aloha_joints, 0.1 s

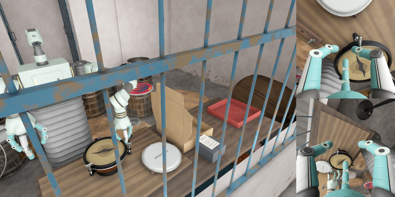R joints 109 20 -98 60 -116 121 5, 611 -162 367, 0 -1 -100, -99 11 0, 74, tips 0 -45 146, 39 22 147, -39 22 147. L joints 87 40 -93 88 -124 102 4, 552 240 161, 0 0 -100, 97 -23 0, 40, tips 0 25 145, 25 -15 147, -25 -15 146. Torso joints 384. Base. Camera 1303 -80 822, -74 49 -46, 57 82 -6
[1.511, 0.691, -1.625, 1.537, -2.171, 1.775, 0.066, 0.28, 0.000, 0.025, 0.145, 0.025, -0.015, 0.147, -0.025, -0.015, 0.146, 1.904, 0.356, -1.708, 1.054, -2.020, 2.109, 0.081, 0.52, 0.000, -0.045, 0.146, 0.039, 0.022, 0.147, -0.039, 0.022, 0.147, 0.384, 0.000, 0.000, 0.000]

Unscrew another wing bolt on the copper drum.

[1.522, 0.639, -1.640, 1.440, -2.147, 1.762, -0.063, 0.28, 0.000, 0.026, 0.146, 0.026, -0.015, 0.147, -0.026, -0.015, 0.146, 1.903, 0.354, -1.709, 1.049, -2.020, 2.108, 0.079, 0.52, 0.000, -0.045, 0.146, 0.039, 0.023, 0.147, -0.039, 0.023, 0.147, 0.384, 0.000, 0.000, 0.000]
